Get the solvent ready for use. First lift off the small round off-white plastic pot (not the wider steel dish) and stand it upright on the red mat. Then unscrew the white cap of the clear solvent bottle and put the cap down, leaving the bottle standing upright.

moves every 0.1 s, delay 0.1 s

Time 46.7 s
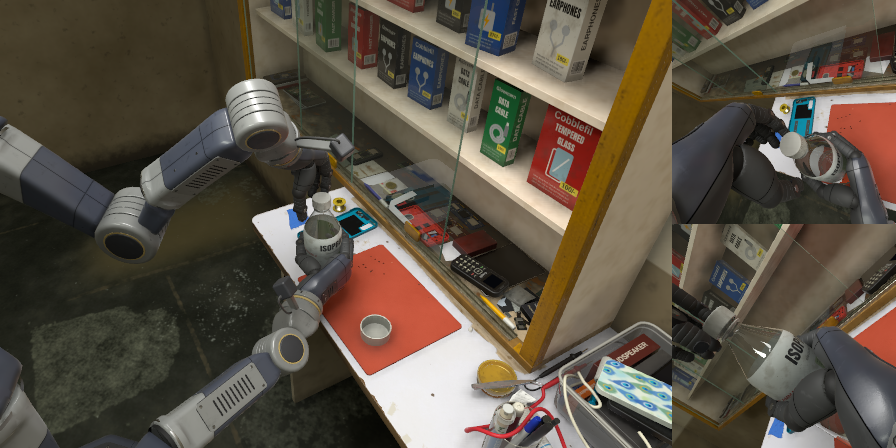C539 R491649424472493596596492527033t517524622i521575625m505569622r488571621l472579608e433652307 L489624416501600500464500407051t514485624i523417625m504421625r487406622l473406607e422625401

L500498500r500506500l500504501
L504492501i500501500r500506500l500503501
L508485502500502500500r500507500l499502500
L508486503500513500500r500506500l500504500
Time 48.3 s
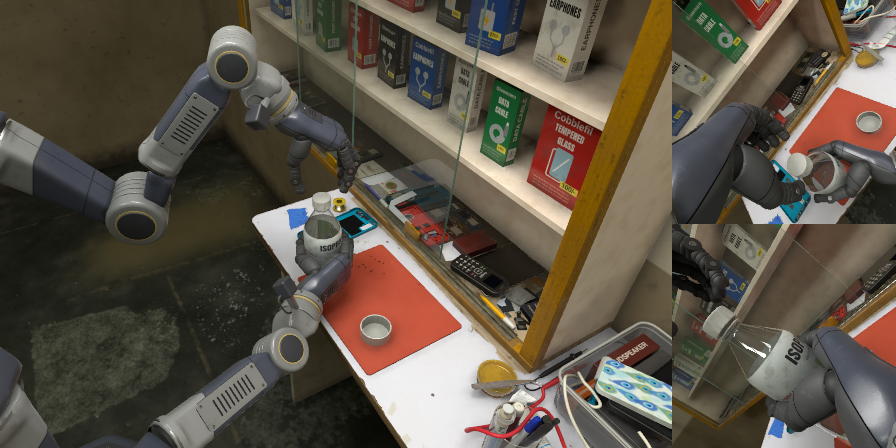C539 R491649424472493596596492527033t517524622i521575625m505569622r488571621l473579608e433652307 L494616416501600500401501487052t515487624i521420626m503420625r487419621l473417609e420625412

hold
L499500500
hold
hold
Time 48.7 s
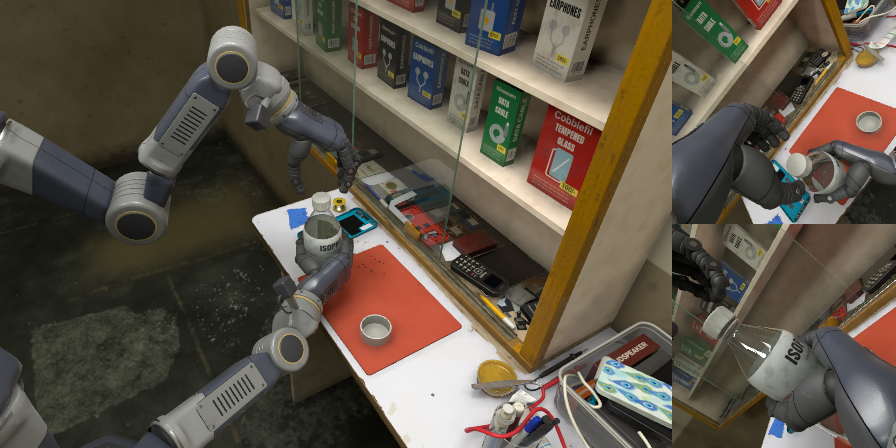C539 R491648424472493596596492527033t517524622i522575625m505569622r488571621l473578608e433652307 L494616416501600500401501487052t515487624i521420626m503420625r487419621l473417609e420625412

L499506500t500496500i500504500m501504500r500504500l500504500
L499513499t500495500i500505500m501505500r500505500
L498514499t500495500i500505500m500505500r500505500l500504500
L498512499t500496500i500504500m500503500r500504500l500504500
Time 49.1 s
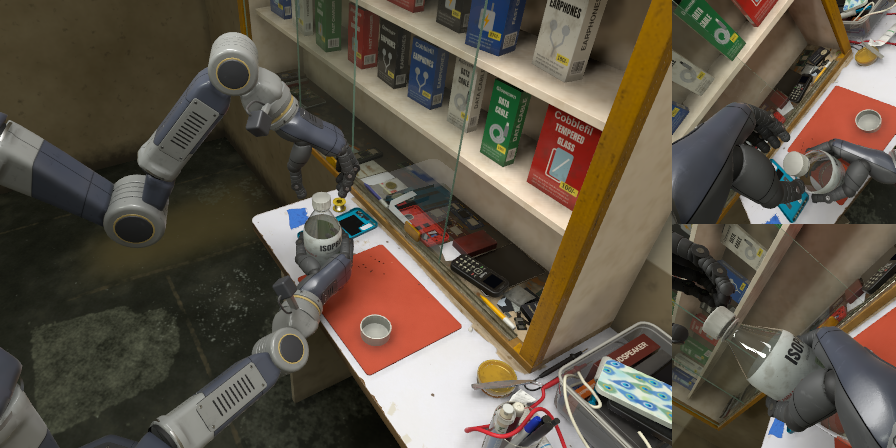C539 R491648424472493596596492527033t517524622i522575625m505569622r488571621l473578608e433652307 L494619416501600500401501487046t515484624i521423626m504423625r487422622l473420609e418627412

L499510500t500494499i500504499
L499507500t501480496i499511498m500505499
L499504500t500496500i500503500m500501500
Lt500504501i500497501
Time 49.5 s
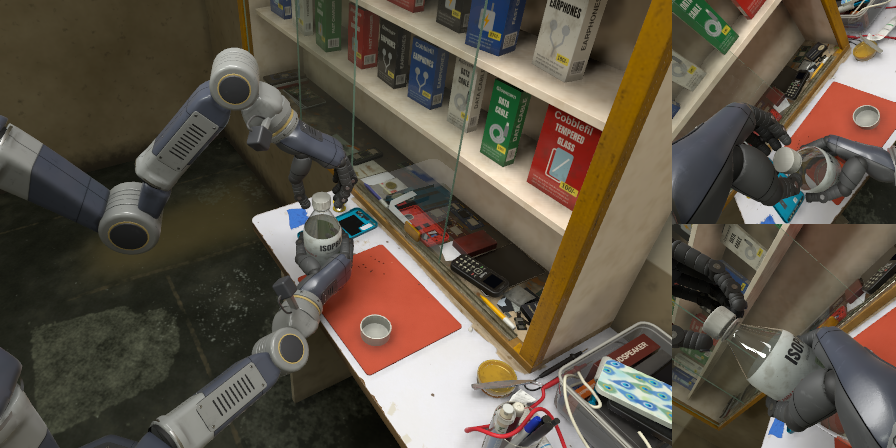C539 R491648424472493596596492527033t517524622i522575625m505569622r488571621l473578608e433652307 L494624416501600500401501487032t515475623i521429625m504427625r488426622l473424609e416630412

Lt499509502
hold
Lt500492500i500508500m500508500
Lt502471496i501511500m500515498
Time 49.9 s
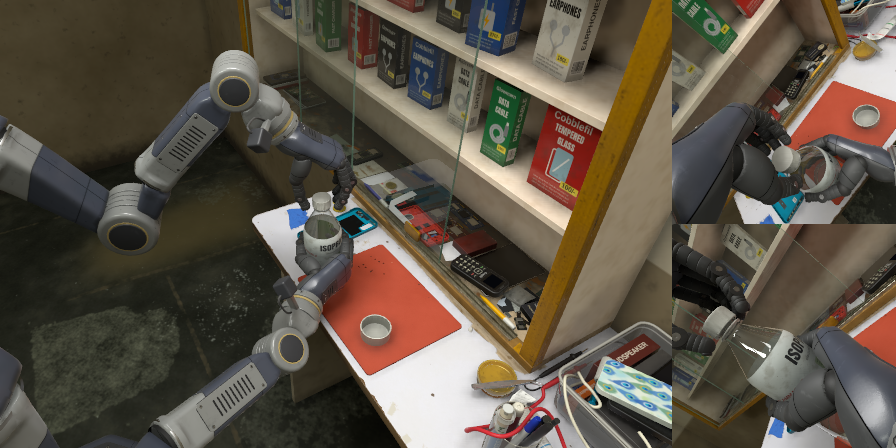C539 R491649424472493596596492527032t517524622i522575625m505569622r488571621l473578608e433652307 L494624416501600500401501487037t515479625i521427626m504427625r488426622l473424609e416630411

Lt503470495i500512500m500518493
Lt504466491i500513499m501519491
Lt505459485i499514498
Lt504457481i499516496m501519490
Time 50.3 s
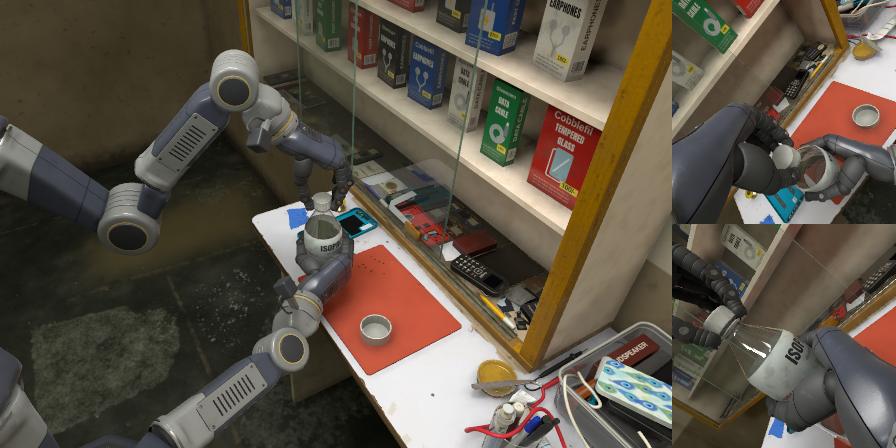C539 R492649423472493596596492527032t517524622i521575625m505569622r488571621l473578608e433652307 L494624416501600500401501487022t515471626i522433627m504434625r488426622l473424609e416630411

Lt503456481
hold
hold
hold
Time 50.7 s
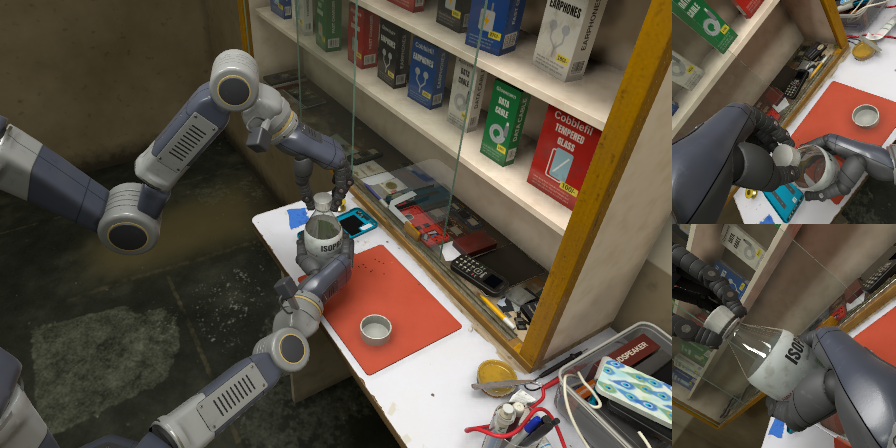C539 R492649423472493596596493528032t517524622i521575625m505569622r488571621l473578608e433652307 L493624416501600500401501487020t514469626i523433628m503434625r487426622l473424609e416630412

L499500500500492499500
L498500500500485499500
L497500501500482500500
L497500501500481500500
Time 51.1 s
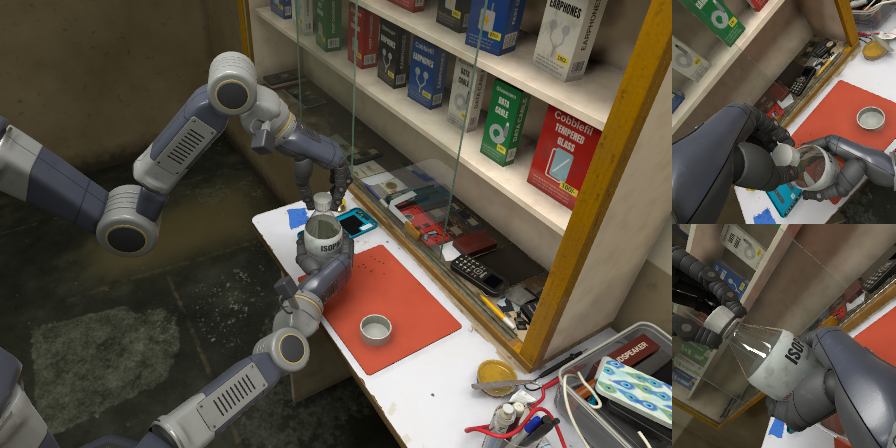C539 R492649424472493596596493528032t517524622i521575625m505569622r488571621l473578608e433652307 L493624416501600499403501476020t512468626i523433628m502433625r487426622l473424609e416631410

L497500501501481500500
L497500501501481500500
L497500501500481500500
L496500501500481500500
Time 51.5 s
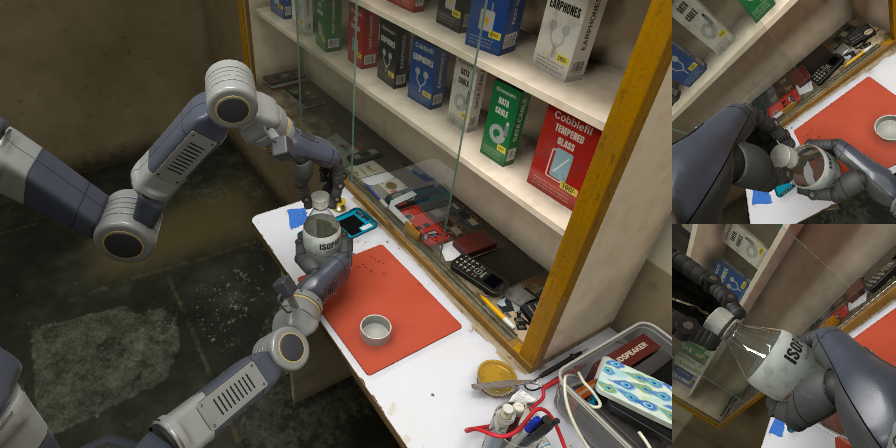C539 R491648424471493596596492528033t517524622i522575625m505569622r488571621l473579608e434652307 L492624416502600500413502450020t506467625i524434627m503431625r487426622l473424609e416631407

L496500501500481501500
L496500501500482501500
L496500501500489501500
hold
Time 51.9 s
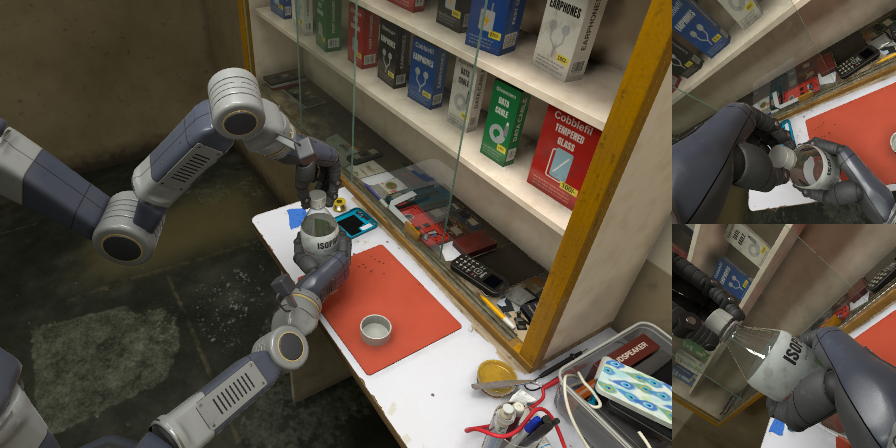C539 R490648424471494595595491529033t516524623i522575625m505569622r488571621l473579608e434652307 L492624416502600500430502429018t502466624i524436627m503429625r487426622l473424609e418629404

L497500501500498501500
hold
Ri498480496m501491496r501497499l499494501
Lt523462484
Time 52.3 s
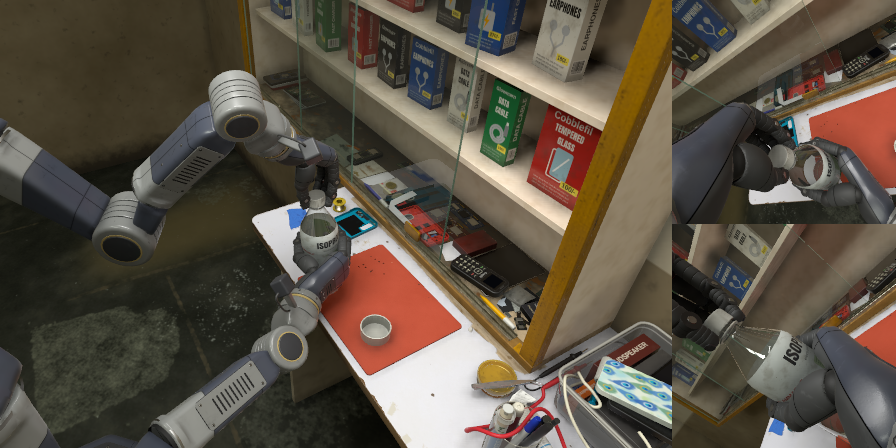C539 R490648424471494595595490529033t516523623i522575625m505569622r488571621l474579608e433652307 L492624416502600500432502427018t501466624i524436627m504429625r487426622l473424609e418629404

Lt526462484
hold
hold
hold
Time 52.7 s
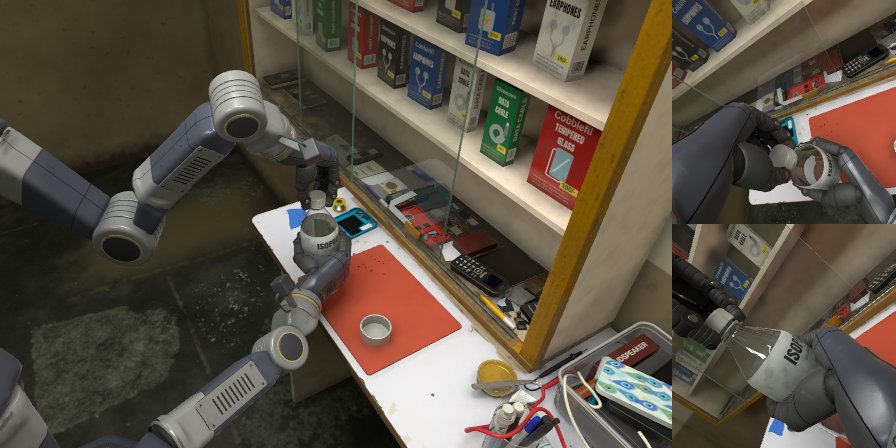C539 R490648424471494595595490529033t516524622i521575625m505569623r489571620l473579608e433652307 L492624416502600501432502427019t504466625i524435627m504430625r487426622l473424609e418629404

hold
hold
hold
hold
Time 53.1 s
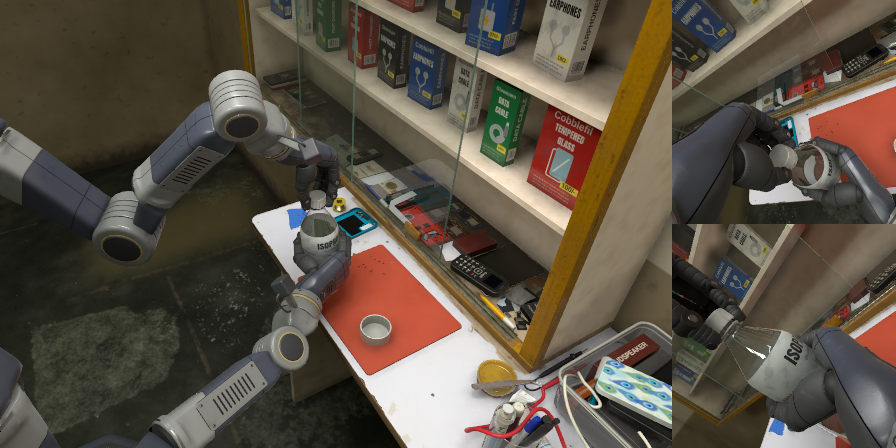C539 R490648424470494595595490529033t516524622i521575625m505569623r489571620l473579608e434652307 L492624416502600500431502427019t504466625i524435627m504430625r487426622l473424609e418629404

hold
L496500500499491501500
L495500498499484501500
L496500498500488501500
hold
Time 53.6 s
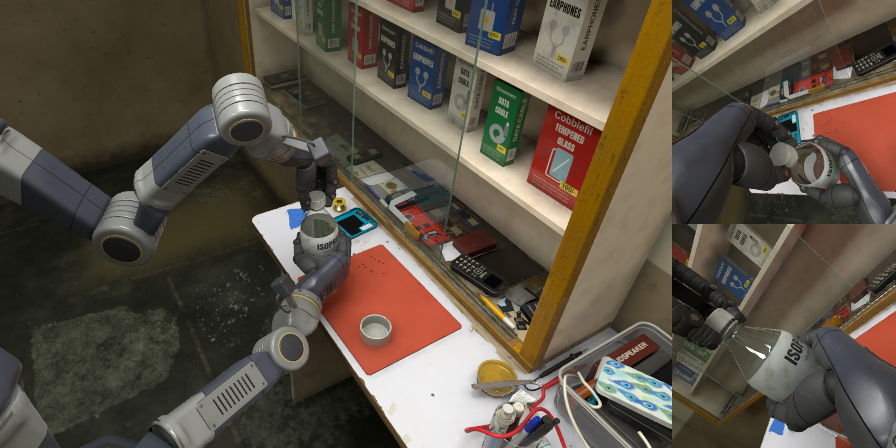C539 R490648424470494595595490529033t516524622i521574625m505569623r489571620l473580608e434652307 L491624416502600500441501419017t505464625i526434628m503430625r487426622l473424609e419628403

Rt502538487m500492496
hold
L497499499500497500500
L498499498499490500500
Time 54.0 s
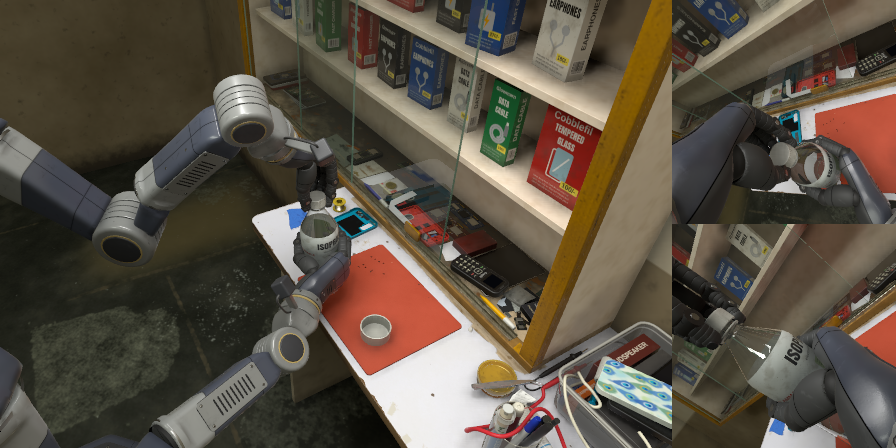C539 R490648424470494595595490529033t516524622i521574625m505569623r489571620l473580608e433652307 L491624416502600501442502419017t505464625i526434628m503430625r487426622l473424609e419628402

L499499496499484501500
L499500497500488501500
L498499498
hold
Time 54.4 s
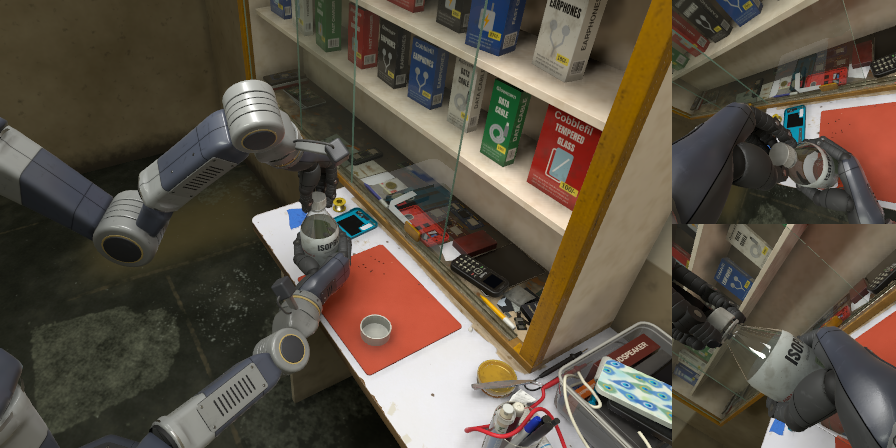C539 R490648424470493595595490529033t516524622i521574625m505569623r489571620l473580608e433652307 L492624415502600501453502412016t502463624i526435627m503429625r487426622l473424609e421626400

Lt526465485
Lt530465484
hold
hold
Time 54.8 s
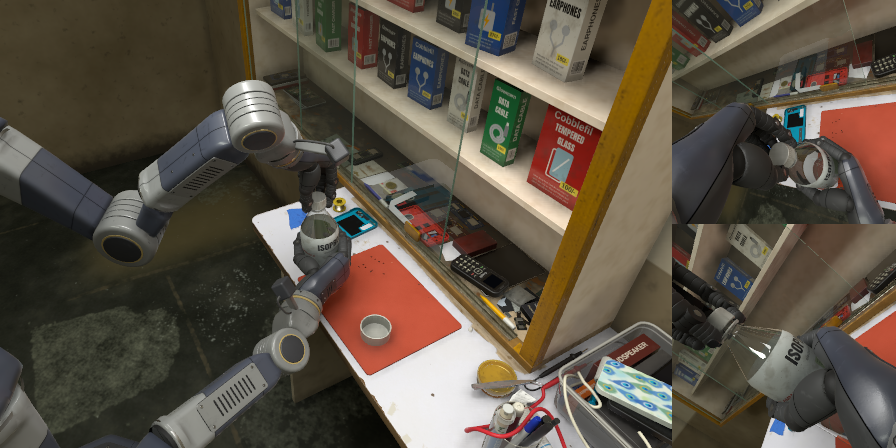C539 R490648424470493595595490529033t516524622i521574625m505569623r489571620l473580608e433652307 L492624415502600501454502411016t502463624i526435627m503429625r487426622l473424609e421626400

Lt529465484
hold
hold
hold
hold
hold
hold
Lt531465484
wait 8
L498499497499493501500
L498499495499489501500
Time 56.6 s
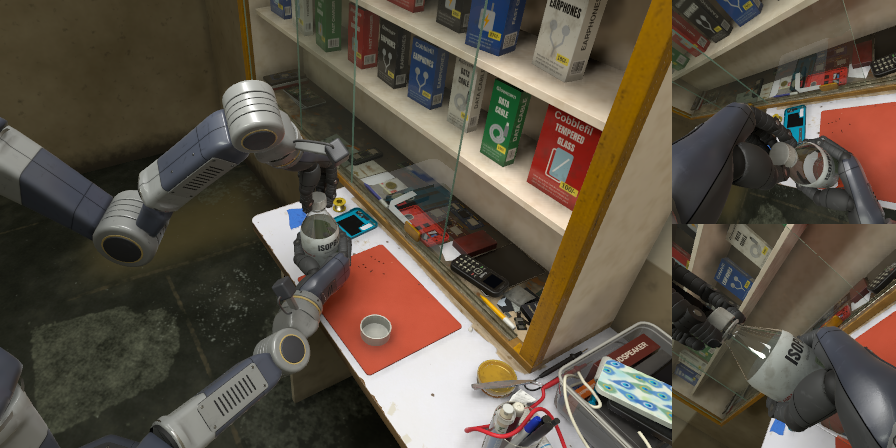C539 R490648424470493595595490530033t516524622i521574625m505569623r489571620l473580608e433652307 L492624415502600501453502412016t503463624i526435627m503429625r487426622l473424609e421626400

L498499495499491500500
hold
Rt503538487r499498499
hold
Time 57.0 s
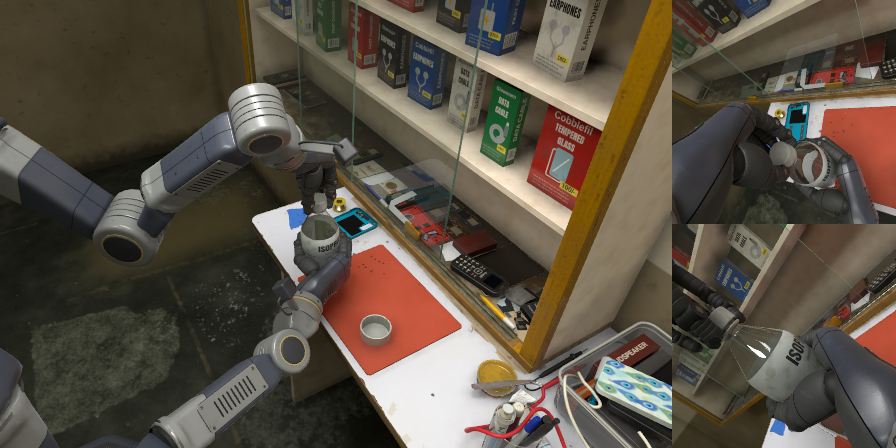C539 R490648423470493595595490529033t516524622i521574624m505569623r489571620l472580608e433652307 L492624414503600501461502408016t504463624i527434628m503428625r487426622l473424609e422625399

L497499498499497501500
L497499496499492501500
L496500494499487501500
L496500494499490501500e504494490
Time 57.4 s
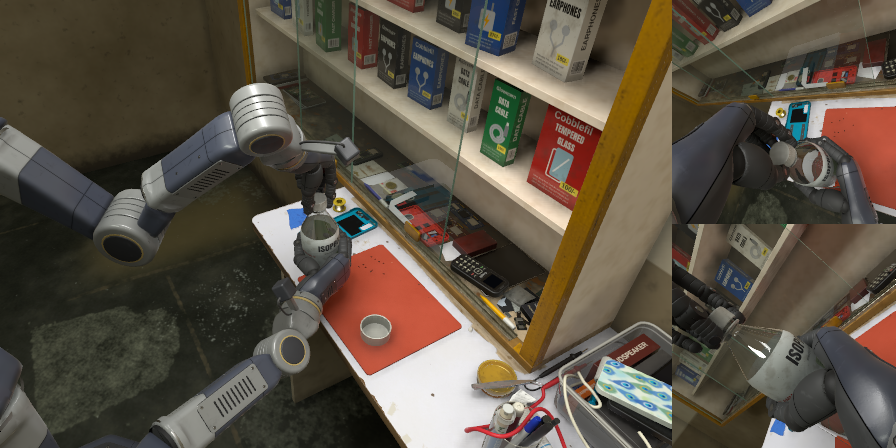C539 R490648423470492595595490529033t516524622i521574624m505569622r488571620l472579608e433652307 L492624414502600501465501406016t504462624i527434628m503428625r487426622l473424609e422624398

Rr500496499
Lt507466483
Lt490473488i497527494m500502499
Rt501537487m500491496r500498499l501495500 Lt492479492i499521497
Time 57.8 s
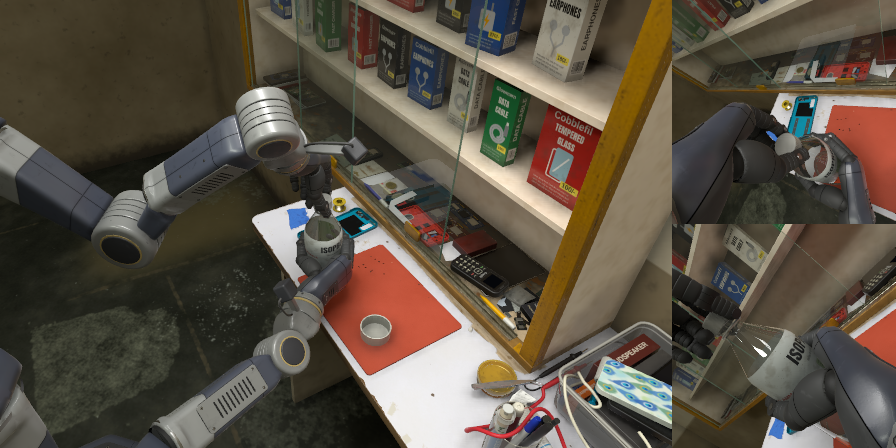C539 R492648423472492596596491527032t518524622i521575624m505569622r488570620l472578608e433652307 L491625413502600501473501404005t536456623i523422628m504449617r487426622l473424609e423623396

Lt497493498i500508499m500499500
Lt503501499i501500500r500499500l500499500
Rt500537487r501496499l501495500 Lt502503499i500500499m500499499r500497500l500497500
Lt501504500i500499500m500498500r500496500l500496500
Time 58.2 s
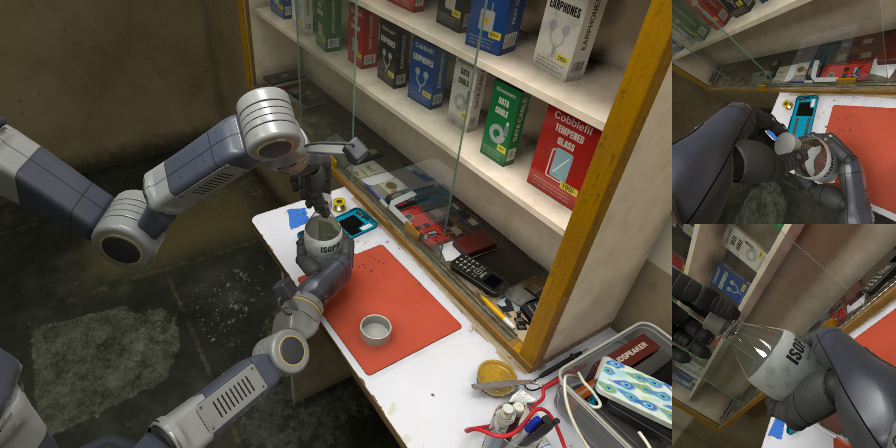C539 R492648423472492596596491527032t518524622i521575624m505569622r488571620l472578608e433652307 L491625413502600501474501403009t535457623i523419628m504447618r487426622l473424609e423623396

Lt500505500i500498499m500497500r500495500l500495500
Lt491517501i499500498m499484504r500489500l500489500
Lt487524502i498498497m499468506r500482500l500486498
Lt486523501i498499497m500466505
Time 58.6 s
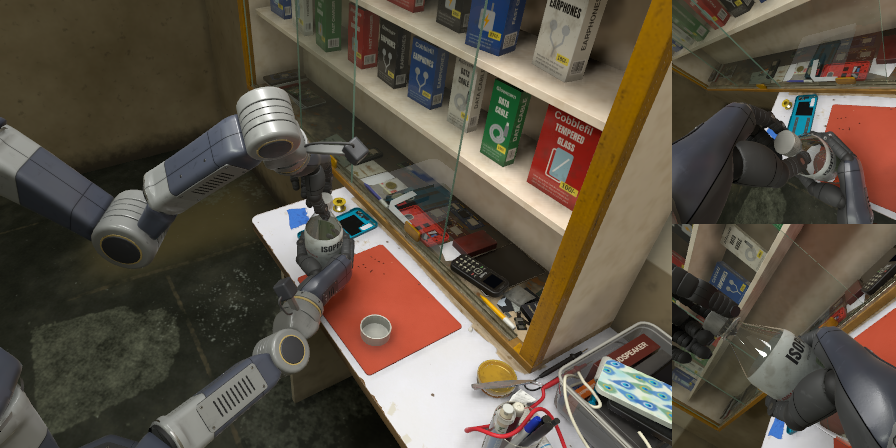C539 R492648423472492596596492527032t518525623i521575624m505569622r488571620l472578608e433652307 L491625412501600500474501404021t534464623i523415627m503441619r487419622l472416610e423623396

Lt489514501i498502498m502468502r500494500l500495498
Lt492506500i499504499m502493501r500502500l500499500
Li500506500m501507501r500505500l500501500
Li500506500m500515501r500506500l500503501
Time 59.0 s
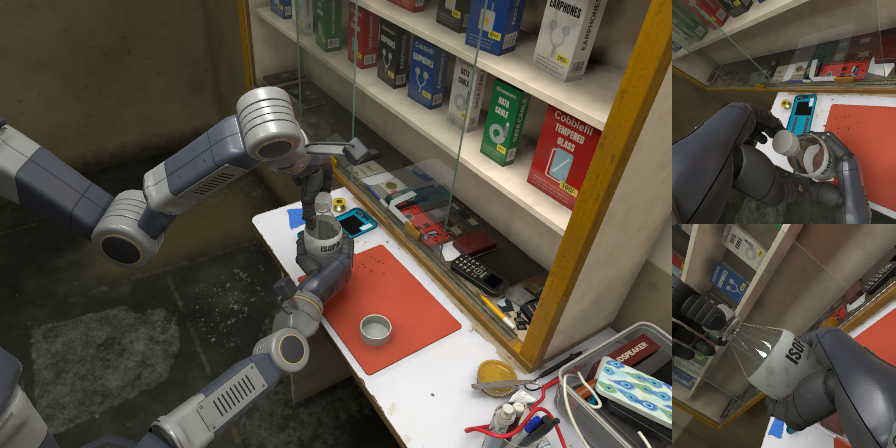C539 R492649423472493596596492527032t517525623i521575624m505569622r488571620l472578608e433652307 L491625412501600500473500404063t518486625i520413624m504404625r487406622l473408608e423623396

Lt499500500i500507500m500511500r500507500l500503501
Li500507500r500507500l499503501
Rt499536487r500497499l502496500 Lt499500500i500507500r500507500l499504500
hold
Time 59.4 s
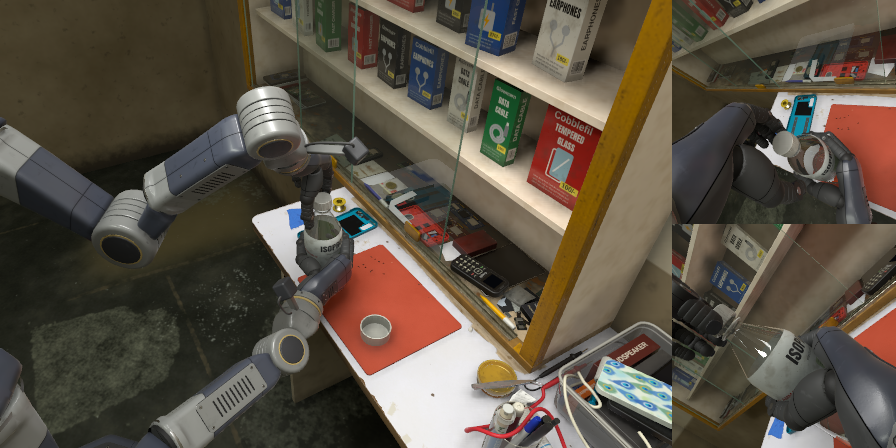C539 R492648423472493596596491527032t517525623i521575624m505569622r488571620l472578608e433652307 L491625412501600500473500404055t516487625i520415624m504418625r487414622l473410609e423623396

Li501507500
L499498500l501503500
L502491504i500507501
L504484507500502500500
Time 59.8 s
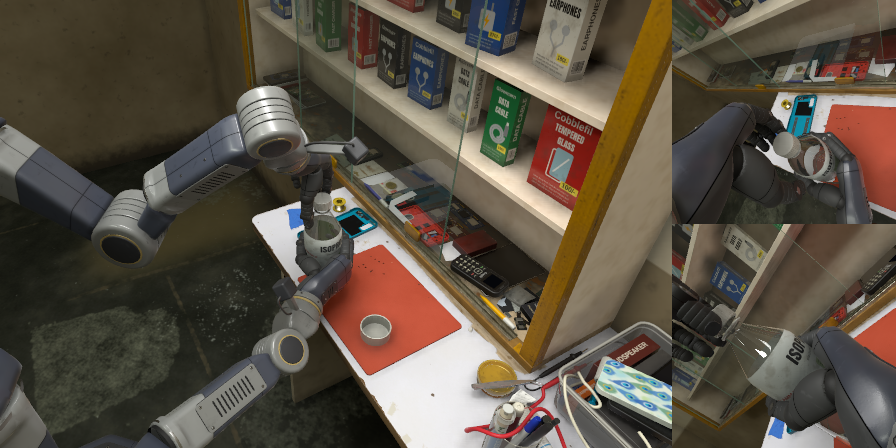C539 R492648423472492596596492527032t517525622i521575624m505569622r488571620l473578608e433652307 L491624413501600500473500404054t515487625i521417625m504419625r487419622l472415609e423622396

L503485507500510500500
L502489506501520500500
L502491505501531500500i500498500
L502491504500540500500
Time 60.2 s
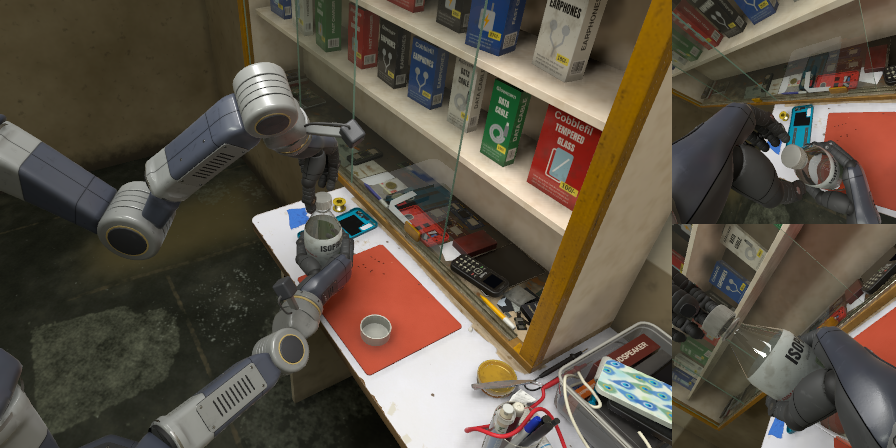C539 R491649423472493596596492527032t517525622i521575624m505569622r488571620l473578608e433652307 L493619415501600500458501409051t515487625i521423626m504419625r487419622l473417609e425621399

L500494503500543500500i500497500
L499498501500543500500
L498500500500543500500
L498499500500543499500
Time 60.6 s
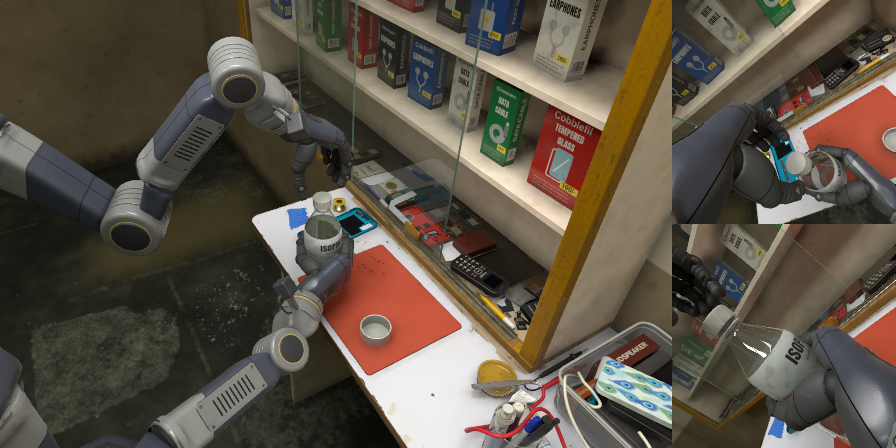C539 R491649423472493596596492527032t517525622i521575624m505569622r488571620l473578608e433652307 L494616416501600500413501451052t515487625i521420626m504419625r487419622l473417609e421625406

L498499500500543499500
L498500500500543500500
L498500500501543500500
L499499500500543500500
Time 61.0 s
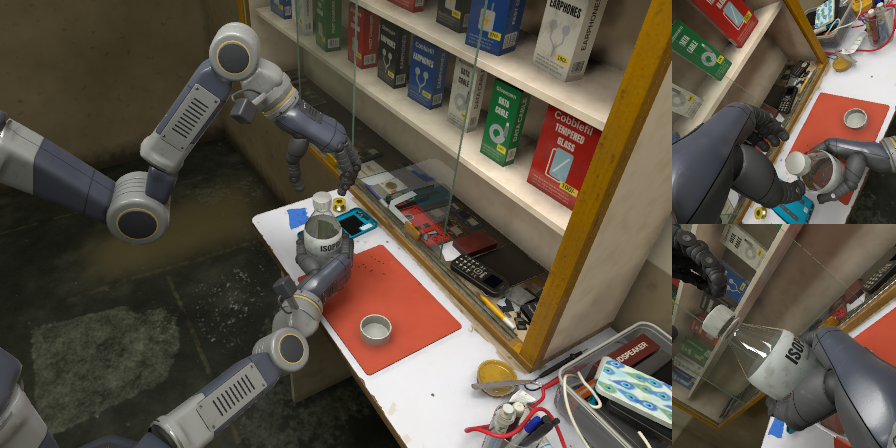C539 R491649423472493596596492527032t517525622i521575624m505569622r488571620l473578608e433652307 L493616416501600500401501515052t515487625i521420626m504419625r487419622l473417609e421624413

L499499500500543500500
L498499500500542500500
L498500500500535500500
L499500500500526499500
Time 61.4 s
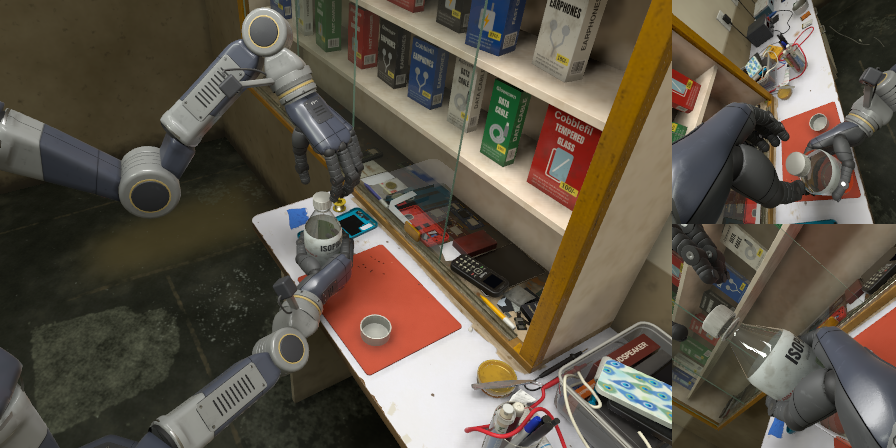C539 R491649424472493596596492527032t517525622i521575624m505569622r488571620l473578608e433652307 L493616416500600500431500572052t515487625i521420626m504419625r487419622l473417609e424616420

L499499500500514499500
L499499500
hold
L499500500
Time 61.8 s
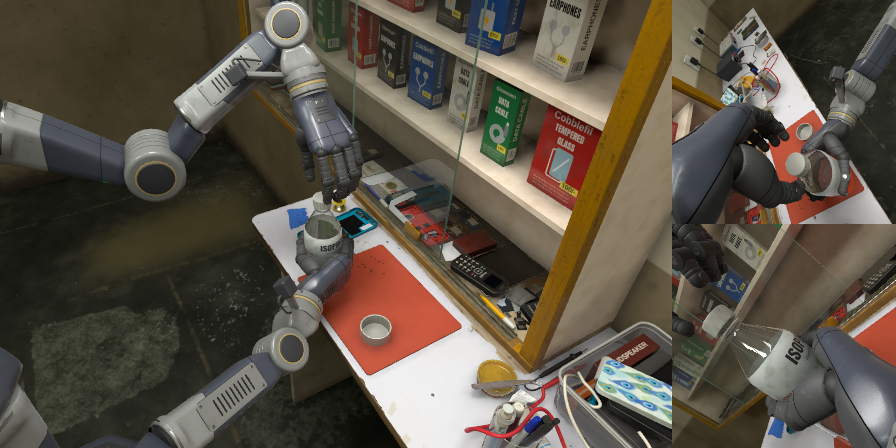C539 R491649424472493596596492527032t517525622i521575624m505569622r488571620l473578608e433652307 L493616416501600500451501587052t515487625i521420626m504419625r487419622l473417609e426611422

L499501500t500496500i500504500m500504500r500504500l500504500
L499508500t500495500i500505500m500505500r500505500l500505500
L500514500500500501500i500505500m500505500r500505500l500505500
L500514500t500495500i500505500m500505500r500505500l500505500
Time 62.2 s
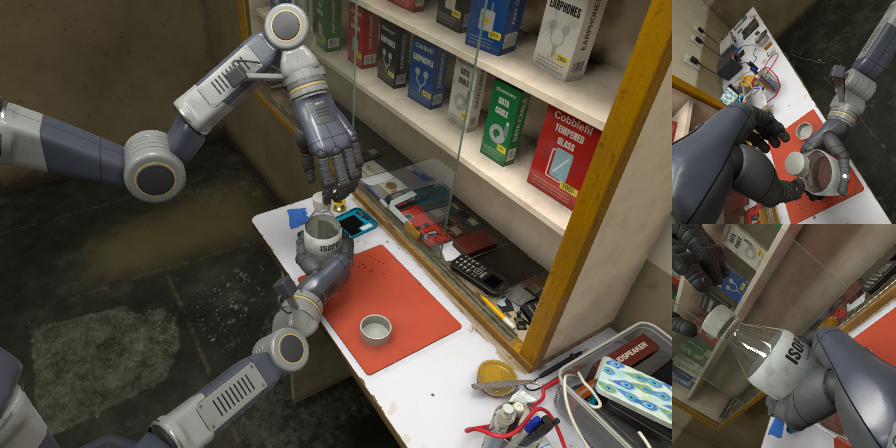C539 R491649423472493596596492527032t517525622i521575624m505569622r488571620l473578608e433652307 L493618416501600500451501587046t515484625i521423626m504422625r487422622l473420609e426612422

R499501500t498536487l501495501 L499510500t500495500i500506500m500505500r500505500l500505500
L499506499t500495500i500506500m500505500r500505500l500505500
Lt500495500i500506500m500505500r500505500l500505500
Lt500495500i500506500m500505500r500505500l500505500
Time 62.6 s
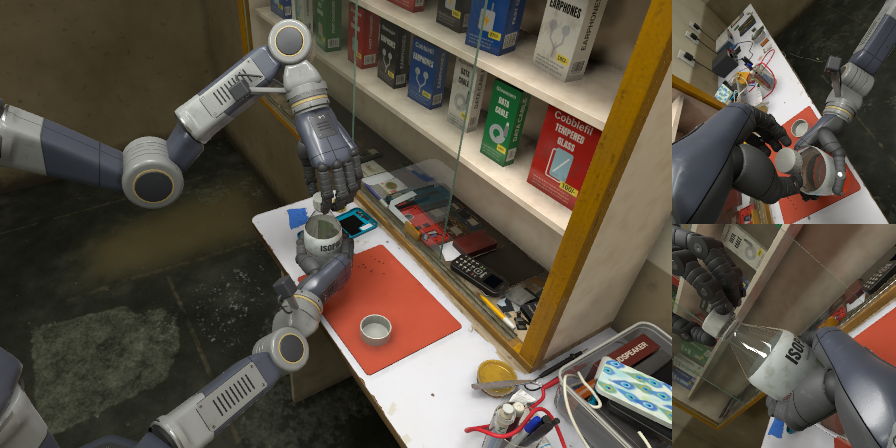C539 R491648424472493596596492527032t517525622i520575624m505569622r488571620l472579608e433652307 L493623416500600500451500587034t515478625i521430626m504428625r487428622l473426609e424614422

L499499500t500494500i500506500m500505500r500505500l500505500
R499500500 Lt500494500i500506500m500505500r500506500l500505500
L499499500500499500500t500499499i500501499m500505500r500506500l500505500
R499500499500502500500 L499499500500492500500t500493498i500504499m500501500r500506500l500506500
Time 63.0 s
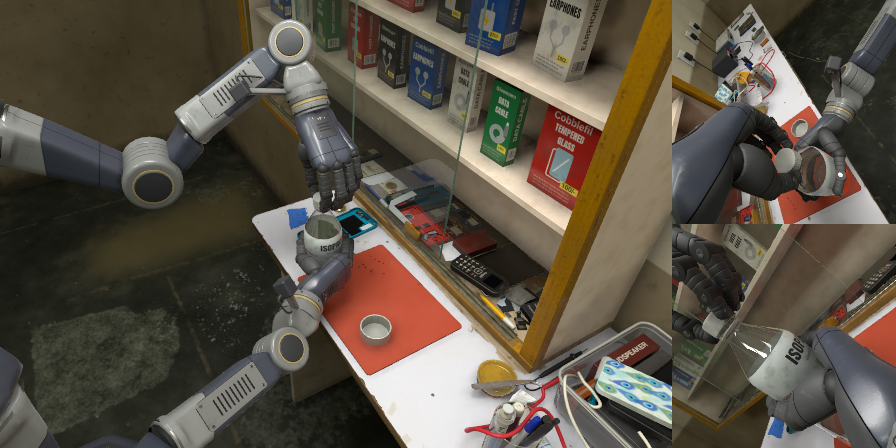C539 R492648424472493596596492527032t517524622i520575624m505569622r488571620l472579609e433652307 L493623416500600500451500587025t515475625i521435626m504434626r487435622l472433609e424614422

R499500499500504500500e490502505 L499500500500484500500t501483495i500508497m500502498
R499500500500505500500e487503507 L499499500500476500500t502477493i500512496m500504497
R500500500500507500500 L499499499500469500500
R500499500500508499500 L500499499500466500500m500506498e492518485
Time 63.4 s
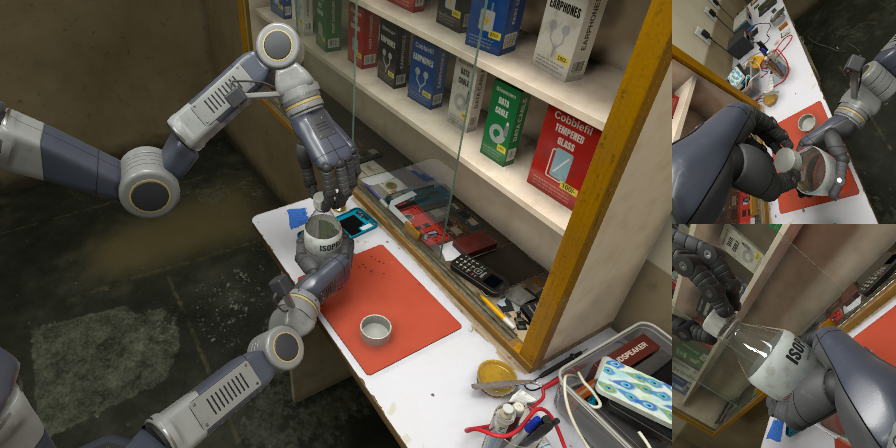C539 R492648424477493597597492523032t517525622i520575624m505569622r488571620l472579609e430653308 L493623416500600500432500574023t514473624i521435625m504434625r487440622l472438609e422619420

R500500499500508499500 L500498499500465500500t504479493i499513496m500507498
R500499499501508500500l502496500 L500498499500464500500t504477493i499514496
R500500499500508500500 L500499499501464500500
R500499500500508499500e484501511 L500499499501464500500t504478493
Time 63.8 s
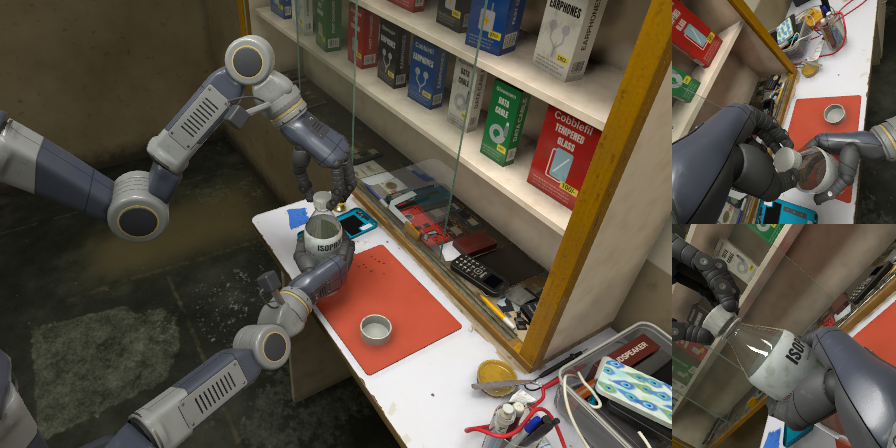C539 R493648424488493599599492511032t517525622i520575624m505569622r488571620l472579609e424654310 L494623416500600499404500528022t514472624i522435625m504434625r487441622l472439609e419627413

R500499500500508499500 L500499500500464500500
R500498500500507499500 L500499500500469500500
R501498500501506499500 L500499499500474500500
R500499499501505500500 L499499499500475500500
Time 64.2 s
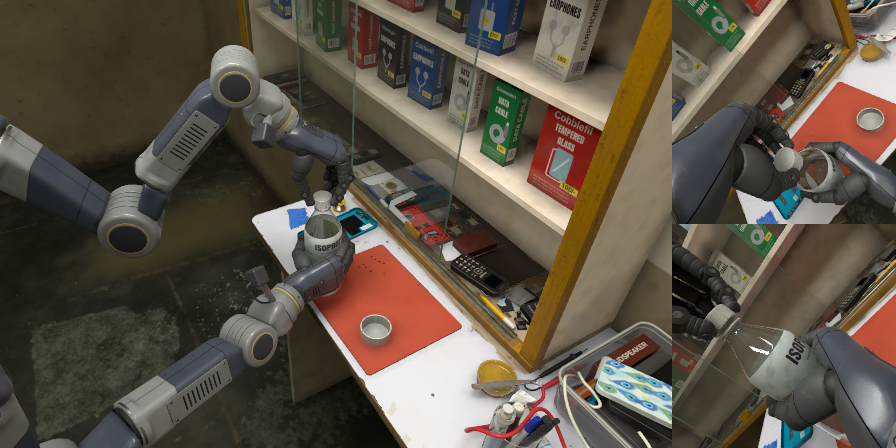C539 R493648424499494600600492500032t516525622i520575624m505569622r488571620l472579608e417654315 L494622416501600500403501477022t515472624i522435626m504434625r487441622l472439609e417629408

R501498499500506500500 L499499500500473500500
R501498499500507499500 L500499500500470500500
R500499500501507499500 L499500500500467501500
R500500500500508500500 L499500500500465501500
